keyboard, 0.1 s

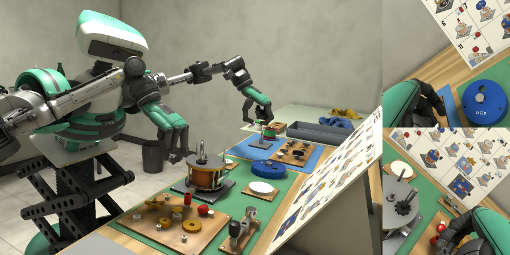R -36 242 643, -1 100 0, 90 0 -43, 7, tips 15 36 124, 24 58 125, 6 58 126, -10 42 56, -22 41 52. L 236 222 932, 1 100 0, -90 1 44, 9, tips 18 -30 106, 18 -65 108, 7 -44 74, -10 -40 66, -21 -39 59. Base. Camera 356, 1 25 97, 100 -5 0

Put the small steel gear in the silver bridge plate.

R> d13 r17 w13 q6 x7
